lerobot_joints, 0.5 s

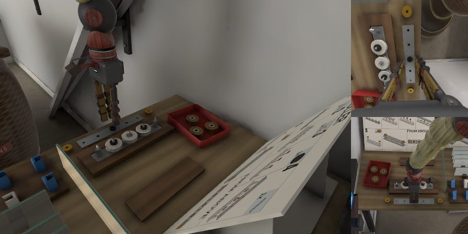R joints -29 8 44 105 0 23 -40, 410 213 51, 0 0 -100, -94 35 0, 31. Torso joints 262. Camera 790 -201 418, -32 76 -56, 91 42 5
{"j1.pos": -29.3, "j2.pos": 8.2, "j3.pos": 44.5, "j4.pos": 104.7, "j5.pos": -0.3, "j6.pos": 22.5, "j7.pos": -39.9, "grip.pos": 23, "t1.pos": 261.7}

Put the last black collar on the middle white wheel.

{"j1.pos": -29.4, "j2.pos": 9.9, "j3.pos": 45.3, "j4.pos": 103.9, "j5.pos": -0.2, "j6.pos": 20.9, "j7.pos": -40.0, "grip.pos": 23, "t1.pos": 261.7}
